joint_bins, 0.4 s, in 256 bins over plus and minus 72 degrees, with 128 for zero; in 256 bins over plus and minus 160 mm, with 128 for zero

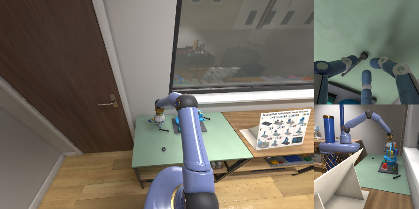R joints 4 54 19 83 -22 46 25, 594 82 867, 0 0 -100, 100 -3 0, 22, tips 0 -26 146, 13 7 147, -13 8 147. Torso joints 591. Base. Camera 24 145 1623, 75 -6 -66, -8 -100 0

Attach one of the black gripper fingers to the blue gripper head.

128 132 127 125 127 126 127 41 128 128 128 128 128 128 128 128 128 128 128 128 128
